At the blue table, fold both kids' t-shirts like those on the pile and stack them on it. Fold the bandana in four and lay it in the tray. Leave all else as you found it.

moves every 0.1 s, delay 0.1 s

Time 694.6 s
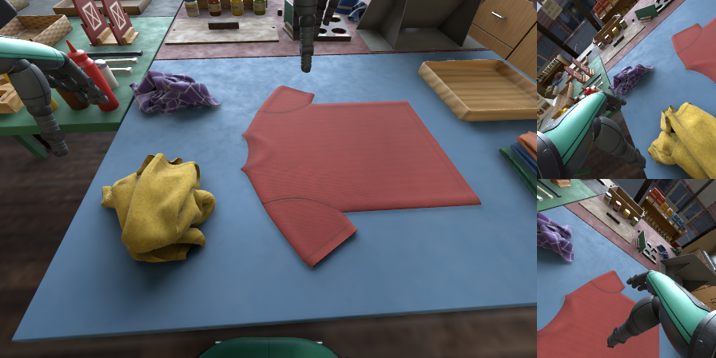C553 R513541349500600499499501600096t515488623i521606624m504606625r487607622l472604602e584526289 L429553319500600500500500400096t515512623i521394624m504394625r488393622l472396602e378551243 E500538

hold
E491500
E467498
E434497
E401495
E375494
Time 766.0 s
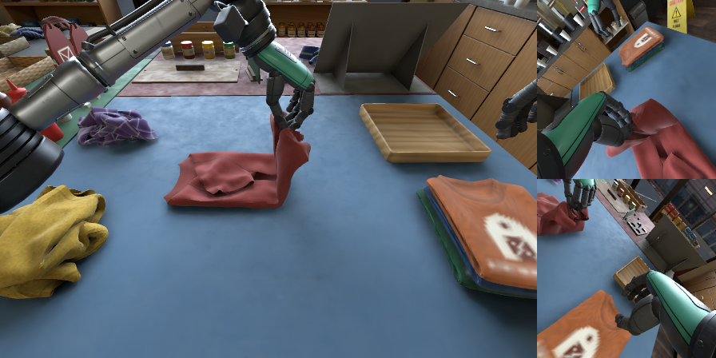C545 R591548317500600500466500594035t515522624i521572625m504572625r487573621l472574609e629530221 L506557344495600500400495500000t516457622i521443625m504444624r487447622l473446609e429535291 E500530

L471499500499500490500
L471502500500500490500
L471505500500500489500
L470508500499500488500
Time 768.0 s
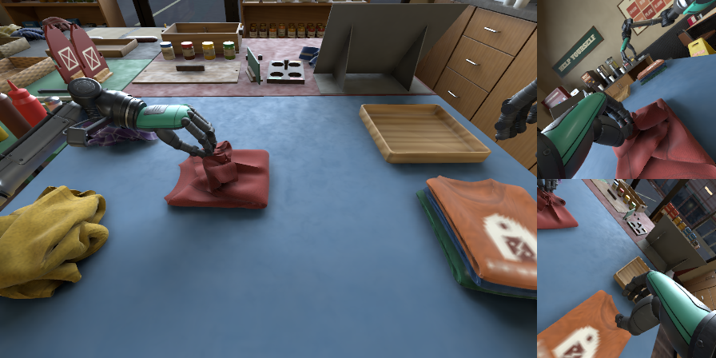C545 R591548317500600500466500594035t515522624i521572625m504572625r487573621l472574609e629530221 L466575344554584500416554501000t516457622i521443625m504444624r487447622l473446609e399561269 E500530

hold
hold
L500499499
hold
L500499500
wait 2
L499503499
L498506499
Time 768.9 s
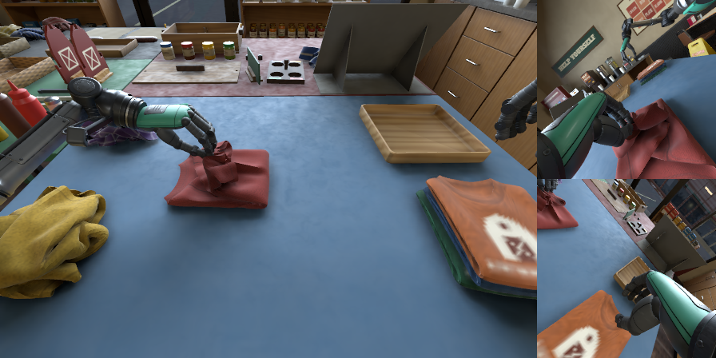C545 R591548317500600500466500594035t515522624i521572625m504572625r487573621l472574609e629530221 L466575344554584500416554501000t516457622i521443625m504444624r487447622l473446609e399561269 E500530

L496509500500500501500
L496509500500500502500
L497509500500500503500
L497507500500500504500
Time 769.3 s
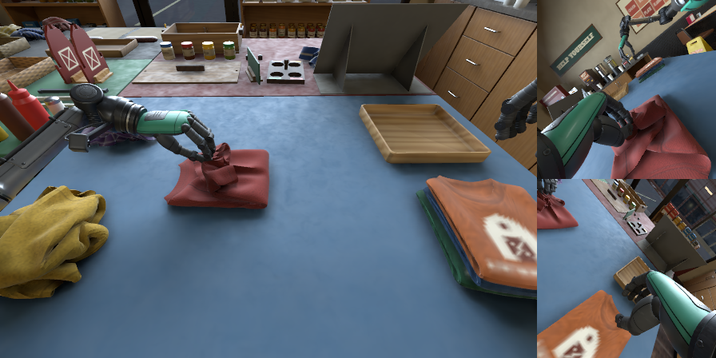C545 R591548317500600500466500594035t515522624i521572625m504572625r487573621l472574609e629530221 L464579344552585499415552501000t516457622i521443625m504444624r487447622l473446609e399562268 E500530

L498504500500500507500t501498499i500503498m500498500r500496500l499495500
L499502500500500509500t500511502i500493500m500490501r500488500l499490500
L500501500501500510500t499521503i500486501m500486501r500485500l499483500
L500501499501500511500t499521503i500485501m500487501r501489500l500488500
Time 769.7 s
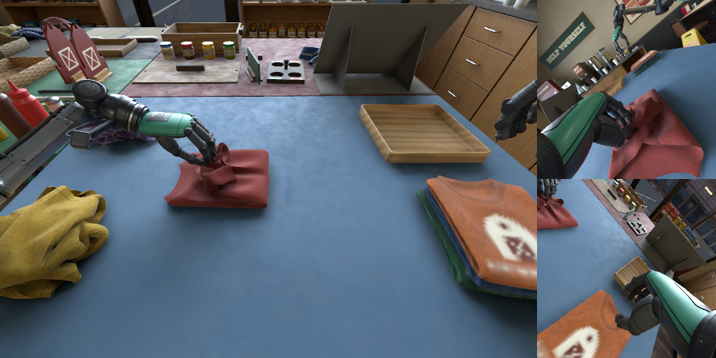C545 R591548317500600500466500594035t515522624i521572625m504572625r487573621l472574609e629530221 L463581344543590499410543501007t516461623i521440625m504438625r487440622l472439609e399561269 E500530

L499499499500500512500t499513501i500491500m500493500r500490500l501491500
L498500499500500513500t500505500r500494500l501495500e498487505
L498500499501500513500
L498500499500500512500r500499500
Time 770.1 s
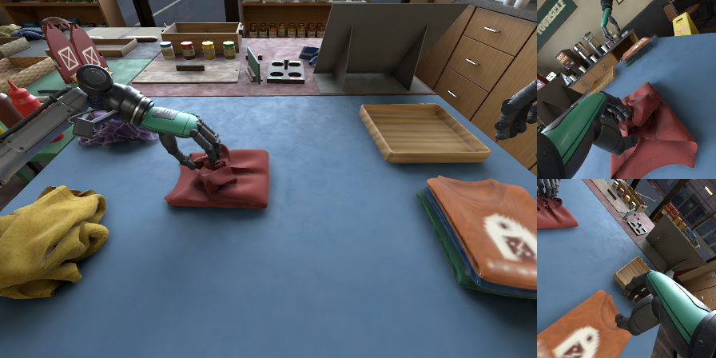C545 R591548317500600500466500594035t515522624i521572625m504572625r487573621l472574609e629530221 L462581344526596500404526501034t515478625i521428625m504428625r488428622l472427610e398556270 E500530

L497500499500500511500
L497500499500500511500
L496501499500500509500
L495501499500500507500
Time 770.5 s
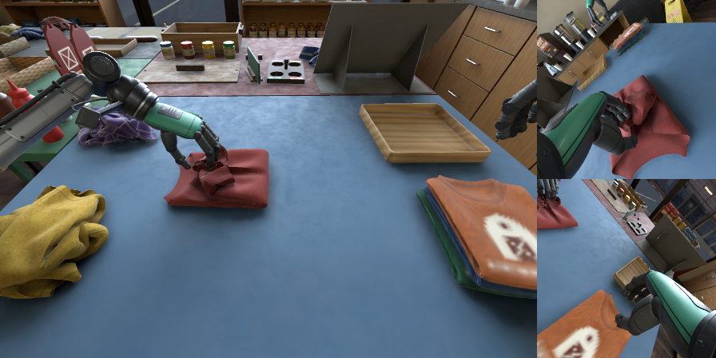C545 R591548317500600500466500594035t515522624i521572625m504572625r487573621l472574609e629530221 L460582343510599499401510500035t515478625i521428625m504428625r488427622l473426610e399553272 E500530

L492501499501500506500
L490501499500500505500
L487501499500500504500
L485501499500500504500
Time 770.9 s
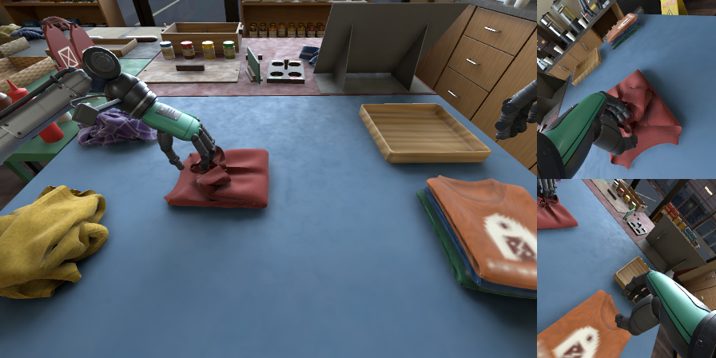C545 R591548317500600500466500594035t515522624i521572625m504572625r487573621l472574609e629530221 L456582343502600500400502500035t515478625i521428625m504428625r488427622l473426610e398551272 E500530

L483501499500500504500
L482502499500500504500
L481502500500500503500
L480501500500500502500
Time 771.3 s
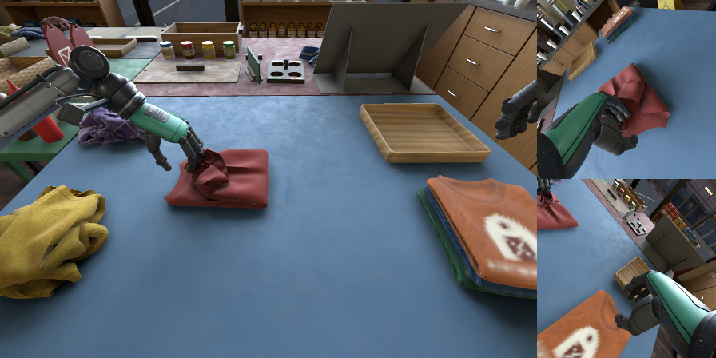C545 R591548317500600500466500594035t515522624i521572625m504572625r487573621l472574609e629530221 L449583343496600500400496500035t515478625i521428625m504428625r488427622l473426610e396550271 E500530

L481501499500500502500
L483501499500500502500
L486501499500500502500
L489500499
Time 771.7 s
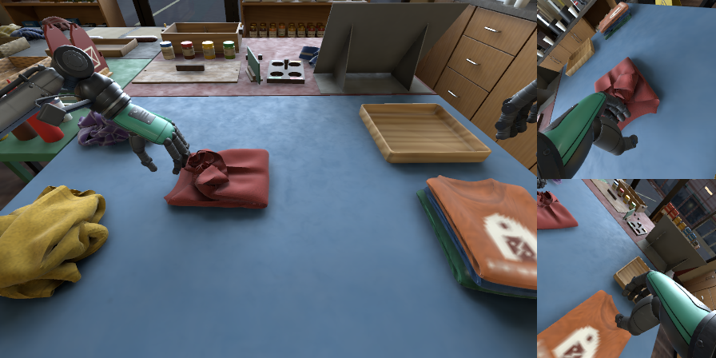C545 R591548317500600500466500594035t515522624i521572625m504572625r487573621l472574609e629530221 L441584343494600500400494500035t515478625i521428625m504428625r488427622l473426610e394550269 E500530

L492496498e496495497
L493491498500500499500e496493498
L493484499500500498500
L494480499500500497500
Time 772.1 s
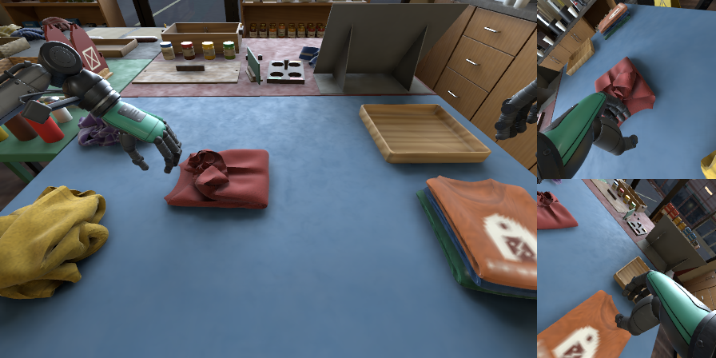C545 R591548317500600500466500594035t515522624i521572625m504572625r487573621l472574609e629530221 L437582342494600500400494500035t515478625i521428625m504428625r488427622l473426610e392548268 E500530

L495476499500500497500
L495477499500500497500
L496480499500500497500
L497485499
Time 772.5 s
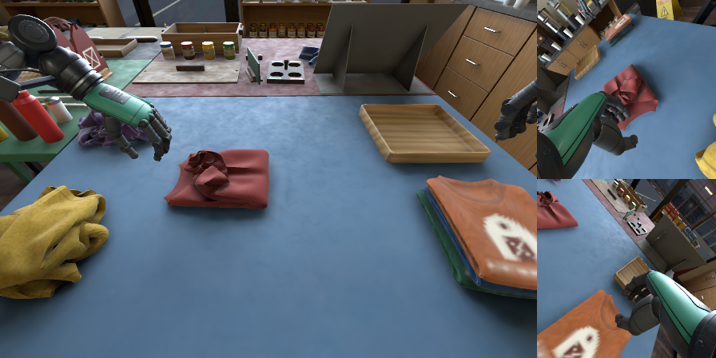C545 R591548317500600500466500594035t515522624i521572625m504572625r487573621l472574609e629530221 L435572342499600500400499500035t515478625i521428625m504428625r488427622l473426610e392546268 E500530

L499491499500500499500
hold
hold
hold
L506499498500498501500t500505500i500495500m500494500r500495500l500494500
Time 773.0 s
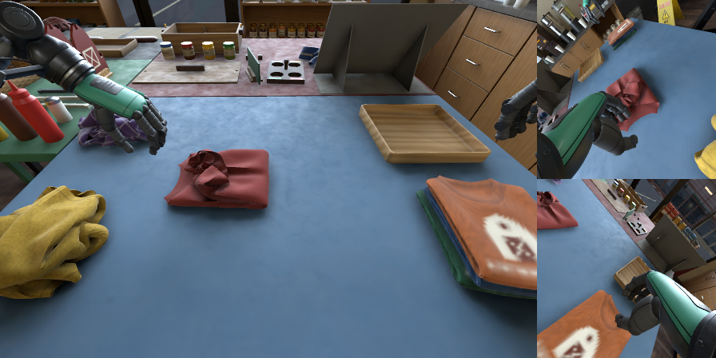C545 R591548317500600500466500594035t515522624i521572625m504572625r487573621l472574609e629530221 L435569341500600500400500500035t515478625i521428625m504428625r488427622l473426610e391544268 E500530

L513499496500496502500t500511500i500489500m500489500r500489500l500490500
L519498494500495503500t500516500i500484500m500484500r500486500l500487500
L522498493500494503500t500518500i500483500m500483500r500484500l500484497
L525497493500492503500t500518500i500486500m500483500r500482500l500485495
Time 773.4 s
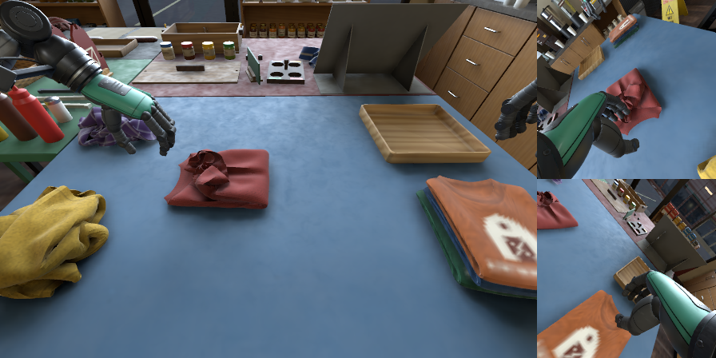C545 R591548317500600500466500594035t515522624i521572625m504572625r487573621l472574609e629530221 L439569340497600500400497496055t515488625i521418625m504418625r488418622l472416610e391545267 E500530

L526498492499492504500i500489500r500488500
L528497492499492504500r500493500e502496503
L529498492499492504500e503495505
L529497492500492504500i500499500
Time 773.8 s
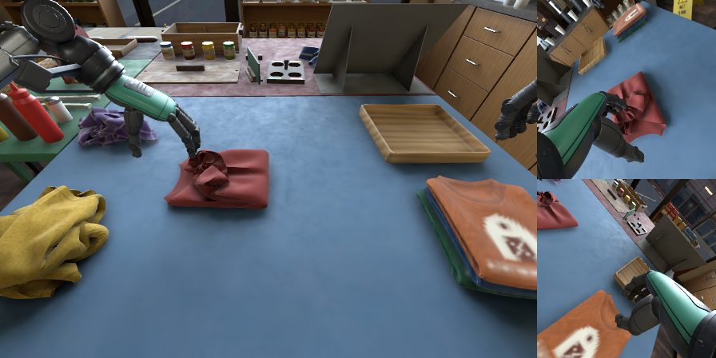C545 R591548317500600500466500594035t515522624i521572625m504572625r487573621l472574609e629530221 L452568337491600498402491483089t515506625i521401625m504401625r487401622l473403606e392544269 E500530

L528498493500493503500
L525498494500494503500
L522498494499494502500
L519498495499496501500
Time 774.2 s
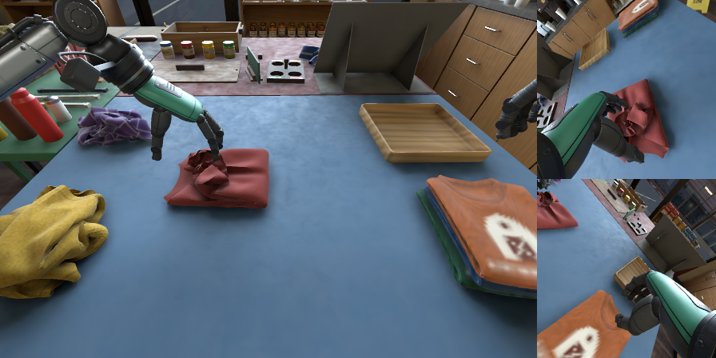C545 R591548317500600500466500594035t515522624i521572625m504572625r487573621l472574609e629530221 L463567334486599496405486473090t515506625i521401625m504401625r487400622l473402606e395543272 E500530

L515500497500498501500
L512504499
L510509500
L508515500
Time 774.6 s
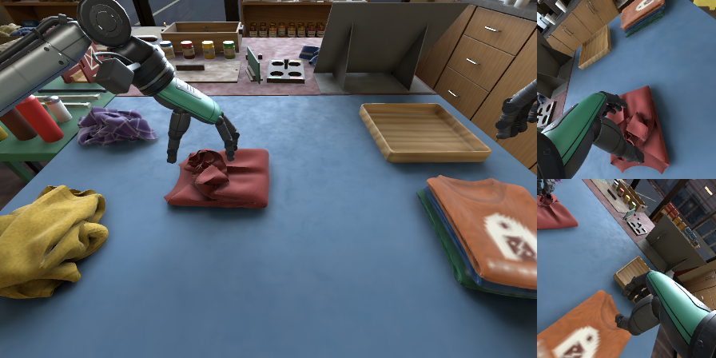C545 R591548317500600500466500594035t515522624i521572625m504572625r487573621l472574609e629530221 L469567333485599495406484470090t515506625i521401625m504401625r487400622l473402606e397543274 E500530

L507521500
L506523500
L506522500
L504518500
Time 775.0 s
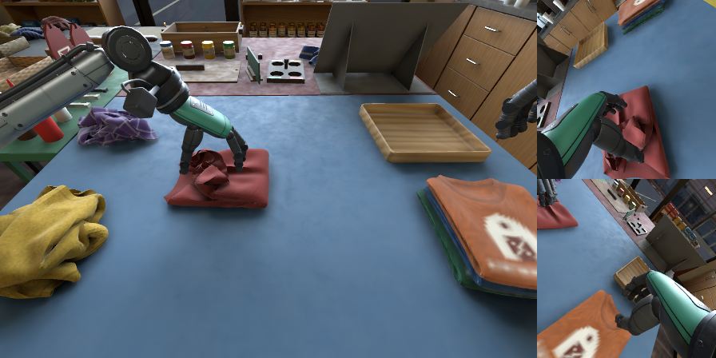C545 R591548317500600500466500594035t515522624i521572625m504572625r487573621l472574609e629530221 L472575333485599495406484470090t515506625i521401625m504401625r487400622l473402606e398546274 E500530

L502513499
L498507499
L494502498
L489500496e491496493
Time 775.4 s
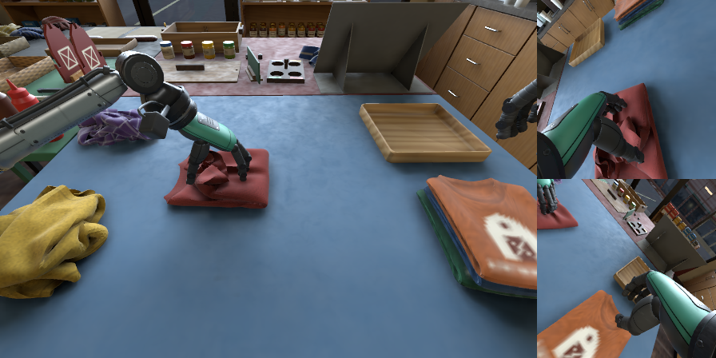C545 R591548317500600500466500594035t515522624i521572625m504572625r487573621l472574609e629530221 L473581333485599495406484470090t515506625i521401625m504401625r487400622l473402606e398549273 E500530

L485500495
L481499494
L479499493
L479500493
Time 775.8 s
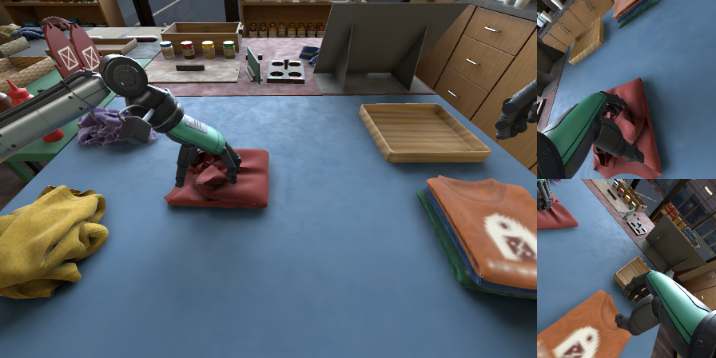C545 R591548317500600500466500594035t515522624i521572625m504572625r487573621l472574609e629530221 L467581331485599496406485470090t515506625i521401625m504401625r487400622l473402606e394548269 E500530

L480500494
L480500494
L479501494
L478501493
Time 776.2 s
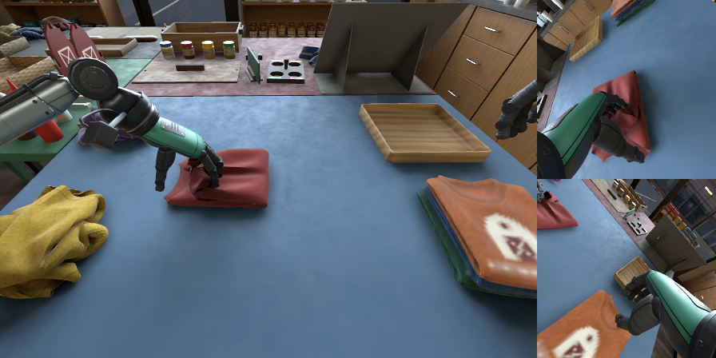C545 R591548317500600500466500594035t515522624i521572625m504572625r487573621l472574609e629530221 L458581328485599496406485470090t515506625i521401625m504401625r487400622l473402606e388547263 E500530

L477500493
L476501493
L476502493
L477501494
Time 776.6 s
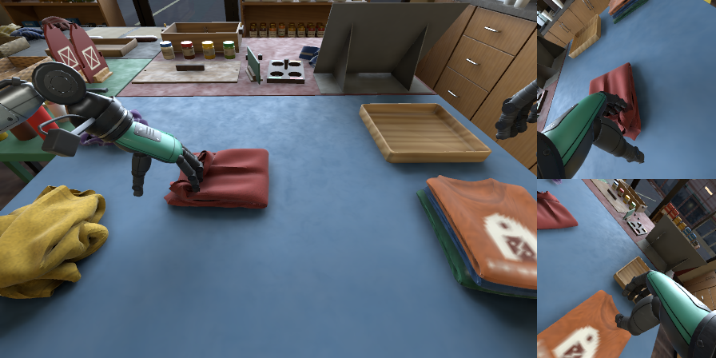C545 R591548317500600500466500594035t515522624i521572625m504572625r487573621l472574609e629530221 L448582325485599496406485470090t515506625i521401625m504401625r487400622l473402606e383546256 E500530

L478501494
L480501494
L482501495
L485501497
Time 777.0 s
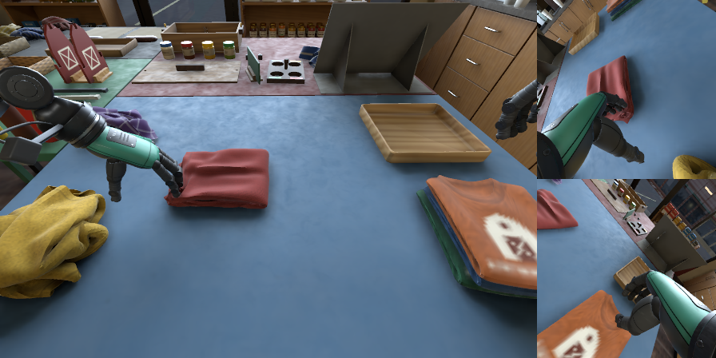C545 R591548317500600500466500594035t515522624i521572625m504572625r487573621l472574609e629530221 L439583322485599496406485470090t515506625i521401625m504401625r487400622l473402606e380544250 E500530

L488499499
L491494500
L494489501
L495482501
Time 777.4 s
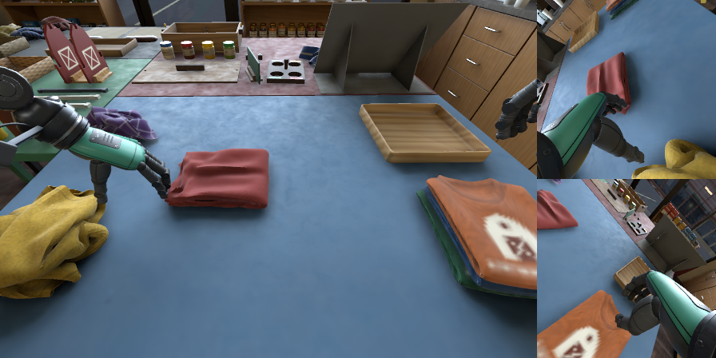C545 R591548317500600500466500594035t515522624i521572625m504572625r487573621l472574609e629530221 L434582322486599496406485470090t515506625i521401625m504401625r487400622l473402606e378543247 E500530

L496478502e501492504
L497479502
L498483502
L499491501
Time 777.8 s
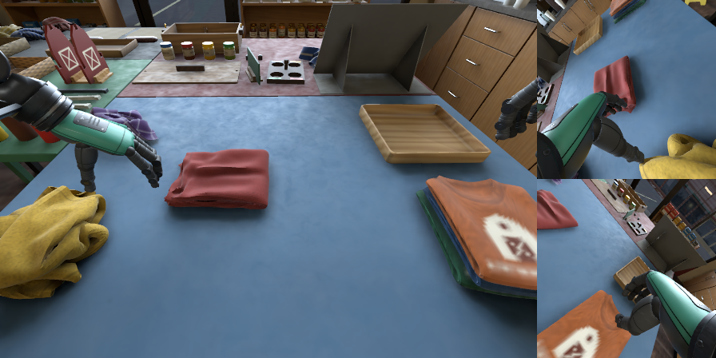C545 R591548317500600500466500594035t515522624i521572625m504572625r487573621l472574609e629530221 L432574323485599496406485470090t515506625i521401625m504401625r487400622l473402606e378541248 E500530

hold
hold
L500499499
Rt500497500i500503500m500503500r500503500l500504500 Lt500499500i500503500m500503500r500501500l500503501
R496500502499503500500t500491500i500509500m500509500r500509500l500509500 L501500502t500493500i500509500m500508500r500507500l500508503
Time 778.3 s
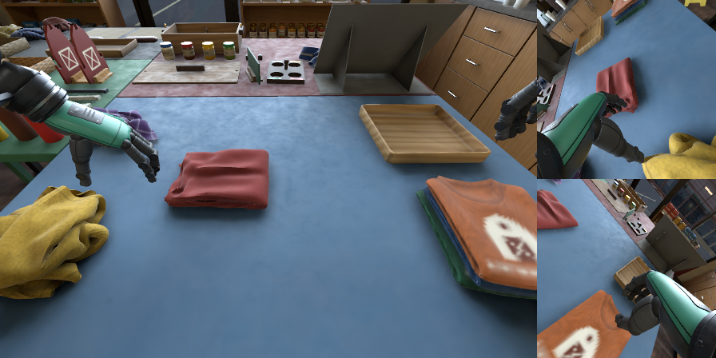C545 R591548317500600500466500594035t515522624i521572625m504572625r487573621l472574609e629530221 L432572323485599496406485470090t515506625i521401625m504401625r487400622l473402606e378541249 E500530

R492501504498506500500t500488500i500512500m500512500r500512500l500512500 L502500504500499499500t500490500i500512500m500512500r500511500l500512503
R489502506497508499500 L503500506t500490500i500512500m500512500r500511500l499512501
R486502507497510499500 L504500507500499498500t500491499i500512500m500512500r500511500l499508500
R484502508496511499500 L505500509501499498500t500491500i500510500m500511500r500511500
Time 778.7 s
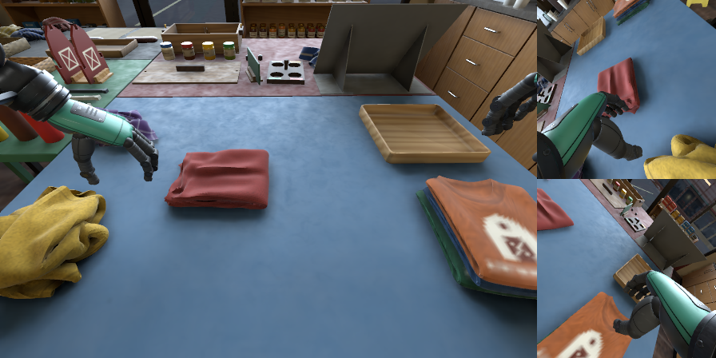C545 R588549319501600497475503597058t515510624i521584625m504584625r487584621l472587609e629530227 L433572325487599495406486469066t515495625i521414625m504414625r488412622l473418611e379541251 E500530

R482503509496513499500 L505500509501499498500t500490500i500505500m500505500r500509500l500500499
R480503510495514499500 L505500510501499498500t500499500i500501500m500501500l500500499
R479503510495515500500e494496531 L506500510501499498500t500496500i500504500m500501500
R478504511494516500500 L506500511501499498500t500499500i500502500m500502500
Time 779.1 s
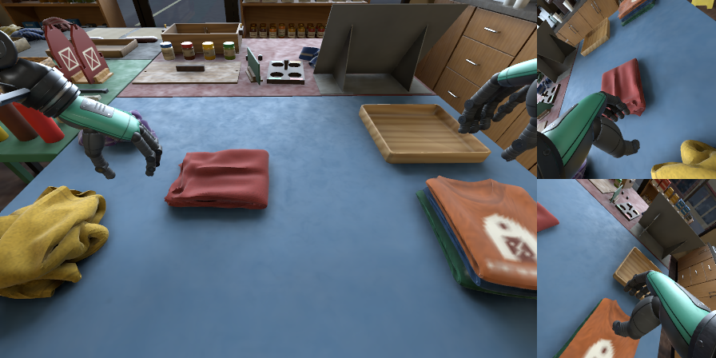C545 R581550322501600491492509599060t515509624i521584625m504584625r487585621l472587609e627530236 L435572328489599496406489468050t515487625i521421625m504421625r488422622l473420609e381542253 E500530

R477504511494516500500 L506500511501499497500m500501500
R476506511493517501500 L506500511501499497500t501491499i500504500m500503500
R476506510493517501500 L506501510501498497500t500498500i500501500m500501500
R476506510493517502500 L507500510501498498500t500499500i500499500
